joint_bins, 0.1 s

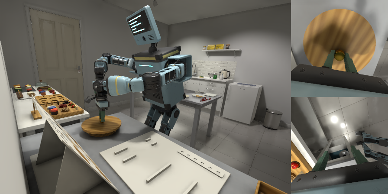R joints 128 57 -123 120 -89 70 149, 412 -282 937, -1 0 -100, -100 -1 1, 70. L joints 97 19 -91 77 80 -83 -128, 545 90 878, 0 0 -100, -11 -99 0, 31. Torso joints 461. Base. Camera 842 880 1237, -61 -75 -25, -78 62 5

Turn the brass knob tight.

128 128 128 128 128 128 128 162 131 128 123 128 132 131 106 58 128 128 128 128
